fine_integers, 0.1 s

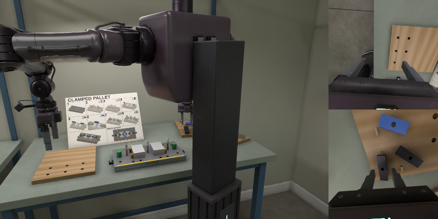R 409 -365 77, 0 0 -100, -64 -77 0, 43. L 346 410 194, 0 0 -100, 91 -40 0, 102. Base. Camera -537 547 525, 76 -59 -27, -62 -79 -2
40911,-36490,7698,-29528,10698,42,4284,34633,40969,19440,-26308,-17122,5,10166,0,0,0

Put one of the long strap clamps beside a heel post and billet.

41017,-36432,7639,-30008,10873,51,4284,34648,40964,19439,-26303,-17120,-3,10166,4,0,1
